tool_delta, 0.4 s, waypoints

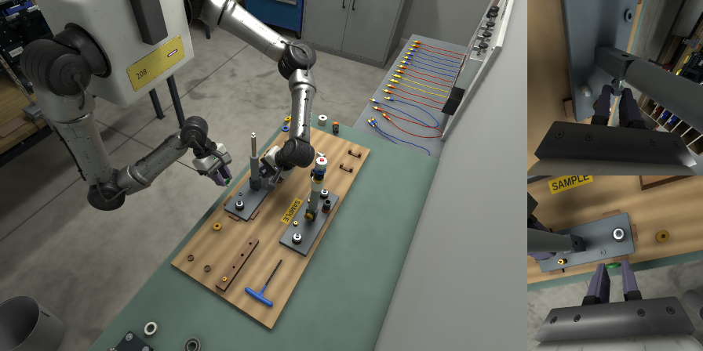R -134 751 610, 38 89 -26, -56 0 -83, 21. L -7 796 682, -57 77 29, -66 -64 40, 17. Base. Camera 865, -1 77 64, 100 1 0

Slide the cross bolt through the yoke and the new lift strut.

R500500500500500500489 L506501503500532501491 B500500500
